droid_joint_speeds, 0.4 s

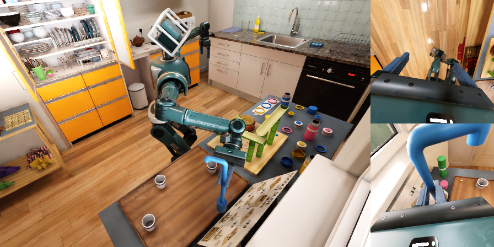R joints 27 104 -37 79 -137 92 -80, 237 -815 331, -36 -80 -48, -91 42 -2, 15. L joints 149 80 -113 119 -63 115 -117, 302 359 388, 1 0 -100, 34 -94 0, 110. Torso joints 365. Base. Camera 131 -1189 896, -2 79 -62, 100 -3 -6

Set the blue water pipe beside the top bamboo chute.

[0.20, -0.51, 0.61, 0.35, -0.66, 0.49, -0.38, 0.92, 0.00, 0.00, 0.00, -0.01, 0.01, 0.01, 0.00, 0.00, -0.003, 0.000, 0.000, 0.000]
